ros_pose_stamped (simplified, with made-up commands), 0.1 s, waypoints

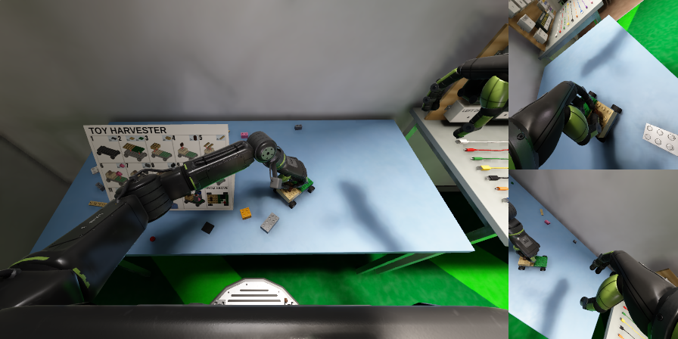R 396 -359 1167, 0 0 -100, 99 17 0, 60, tips 15 9 124, 24 84 125, 6 84 125, -10 40 66, -21 39 60. L 447 -124 828, -3 1 -100, -16 99 2, 3, tips 18 -33 106, 19 -59 109, 7 -45 63, -10 -43 56, -22 -42 51. Base. Head 0 54. Camera 96 -3 1416, 59 0 -81, 0 -100 0
right_pose: {position: {x: 0.3956, y: -0.3591, z: 1.1670}, orientation: {x: -0.646, y: -0.764, z: -0.001, w: 0.000}}
right_gripper: {position: 0.0599}
right_thumb: {thumb_x: 0.0150, thumb_y: 0.0092, thumb_z: 0.1241}
right_index: {index_x: 0.0237, index_y: 0.0842, index_z: 0.1251}
right_middle: {middle_x: 0.0061, middle_y: 0.0841, middle_z: 0.1248}
right_ring: {ring_x: -0.0096, ring_y: 0.0401, ring_z: 0.0657}
right_little: {little_x: -0.0211, little_y: 0.0386, little_z: 0.0598}
left_pose: {position: {x: 0.4468, y: -0.1236, z: 0.8284}, orientation: {x: 0.079, y: -0.997, z: -0.007, w: 0.016}}
left_gripper: {position: 0.0034}
left_thumb: {thumb_x: 0.0177, thumb_y: -0.0334, thumb_z: 0.1063}
left_index: {index_x: 0.0189, index_y: -0.0586, index_z: 0.1087}
left_middle: {middle_x: 0.0066, middle_y: -0.0451, middle_z: 0.0628}
left_ring: {ring_x: -0.0103, ring_y: -0.0426, ring_z: 0.0559}
left_little: {little_x: -0.0219, little_y: -0.0421, little_z: 0.0511}
base: {forward: 0.0000, left: 0.0000, turn_left: 0.000}
head: {pan: 0.001, tilt: 0.943}

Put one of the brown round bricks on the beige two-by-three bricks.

right_pose: {position: {x: 0.3949, y: -0.3581, z: 1.1676}, orientation: {x: -0.646, y: -0.764, z: 0.000, w: 0.000}}
right_thumb: {thumb_x: 0.0151, thumb_y: 0.0081, thumb_z: 0.1241}
right_index: {index_x: 0.0237, index_y: 0.0847, index_z: 0.1251}
right_middle: {middle_x: 0.0061, middle_y: 0.0846, middle_z: 0.1249}
right_ring: {ring_x: -0.0096, ring_y: 0.0402, ring_z: 0.0657}
right_little: {little_x: -0.0217, little_y: 0.0395, little_z: 0.0590}
left_pose: {position: {x: 0.4468, y: -0.1235, z: 0.8307}, orientation: {x: 0.080, y: -0.997, z: -0.006, w: 0.011}}
left_gripper: {position: 0.0005}
left_thumb: {thumb_x: 0.0179, thumb_y: -0.0380, thumb_z: 0.1037}
left_index: {index_x: 0.0197, index_y: -0.0527, index_z: 0.1051}
left_middle: {middle_x: 0.0067, middle_y: -0.0451, middle_z: 0.0627}
left_ring: {ring_x: -0.0105, ring_y: -0.0429, ring_z: 0.0557}
left_little: {little_x: -0.0210, little_y: -0.0407, little_z: 0.0513}
base: {forward: 0.0000, left: -0.0008, turn_left: 0.001}
head: {pan: 0.005, tilt: 0.939}
